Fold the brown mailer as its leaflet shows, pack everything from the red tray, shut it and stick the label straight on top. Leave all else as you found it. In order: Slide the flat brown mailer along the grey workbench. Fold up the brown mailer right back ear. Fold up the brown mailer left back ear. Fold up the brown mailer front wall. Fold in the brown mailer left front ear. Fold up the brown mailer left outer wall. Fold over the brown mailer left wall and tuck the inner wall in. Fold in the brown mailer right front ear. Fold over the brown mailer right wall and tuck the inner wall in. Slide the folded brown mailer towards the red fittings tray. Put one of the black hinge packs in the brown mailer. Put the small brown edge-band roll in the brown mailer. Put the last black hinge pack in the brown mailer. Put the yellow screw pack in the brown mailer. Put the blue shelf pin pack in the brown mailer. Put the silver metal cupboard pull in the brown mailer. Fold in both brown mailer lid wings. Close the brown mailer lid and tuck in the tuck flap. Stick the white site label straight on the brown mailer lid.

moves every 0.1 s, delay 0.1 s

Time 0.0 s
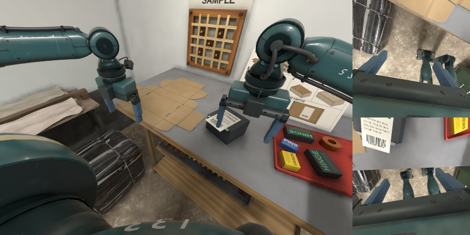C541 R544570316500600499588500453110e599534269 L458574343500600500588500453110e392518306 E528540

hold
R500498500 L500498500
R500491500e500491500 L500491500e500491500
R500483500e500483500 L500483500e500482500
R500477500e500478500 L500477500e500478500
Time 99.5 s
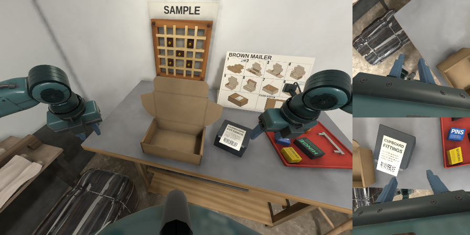C543 R572591323500597526600500499071e630537261 L430589327488597523589500546035e374545273 E500542

hold
hold
hold
hold
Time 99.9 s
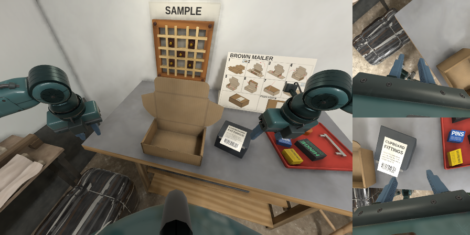C543 R572590323500596526600500499071e630537261 L430589328488597523589500546035e375545274 E500542

hold
R524491499500499500500
R547482498500497500500
R556479497500497500500
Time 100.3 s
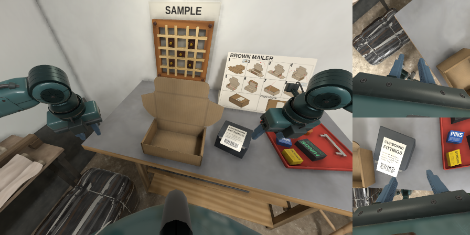C543 R576589323500596526600500500071e632537257 L430589327488597523589500546035e375545273 E500542

R556479497500497500500
R555479498500496500500
R556480498500496500500
R556480498500497499500
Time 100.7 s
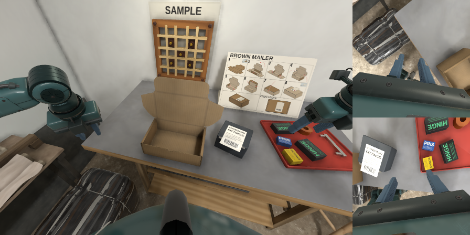C543 R601580322498596526600501505071e635540241 L430589328488597523589500546035e375545274 E500542

R555479498500497499500
R555479498500497499500
R555480497500497499500
R556480497500497499500
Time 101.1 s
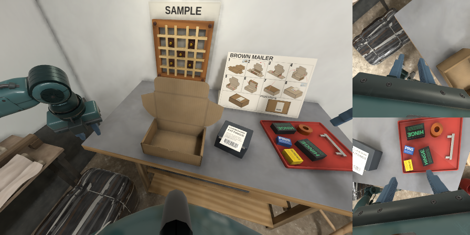C543 R625571321497596526599500510071e635541236 L430589328488597523589500546035e375545274 E500542

R551481498500497499500
R531488500
R510496501
hold
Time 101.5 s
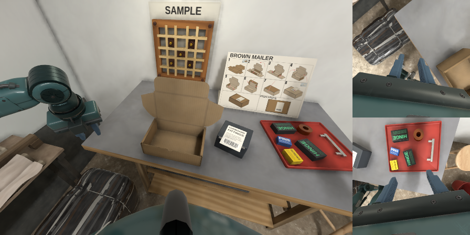C543 R645563320496596526599501514071e635540238 L430589328488597523589500546035e374545274 E500542

hold
hold
hold
R496523509495499499500
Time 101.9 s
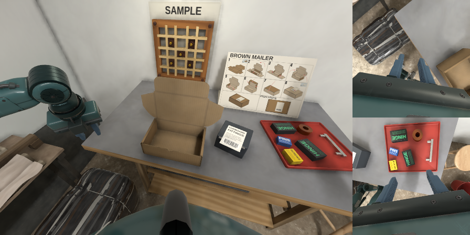C543 R645563320497596526599500514071e635540238 L430589328488597523589500546035e374545274 E500542

R493547518490498499500
R491556522488497498500
R491554522489497498500e495496531 Le500500501
R491553521489497498500e493498535
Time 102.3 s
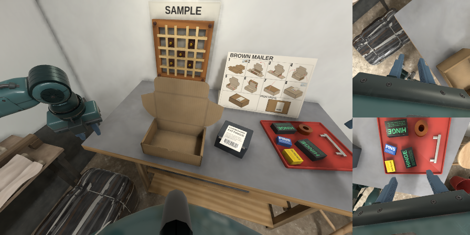C543 R642582328498599512598500518071e634540245 L430589328488597523589500546035e374545273 E500542

R492549519490498498500e491501536
R495532512494499498500e493500523
Re498499507
R500499500
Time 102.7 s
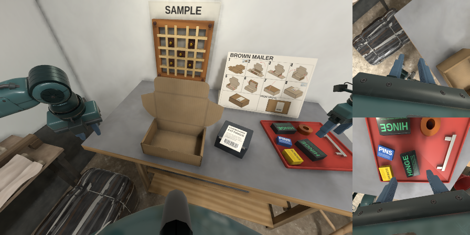C543 R640599334500600500598500520071e631539259 L430589327488597523589500546035e374545273 E500542

hold
R500503500
R499519500500499500500
R499536500
